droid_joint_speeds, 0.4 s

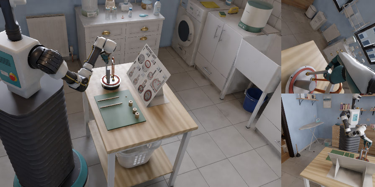R joints 32 -1 97 26 -97 -59, 563 -155 202, 24 -11 -97, 43 90 0, 0, tips 15 36 125, 16 58 126, 7 44 64, -10 42 57, -22 41 51. Torso joints 428. Base. Camera -731 -965 1233, 70 28 -65, 44 -89 9

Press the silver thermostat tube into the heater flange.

[-0.04, 0.01, -0.01, 0.00, 0.04, -0.02, 0.99, 0.000, 0.000, 0.000, 0.000, 0.000, 0.000, 0.000, 0.000, 0.000, 0.000, 0.000, 0.000, 0.000, 0.000, 0.000, 0.000, 0.000, 0.000, 0.000]
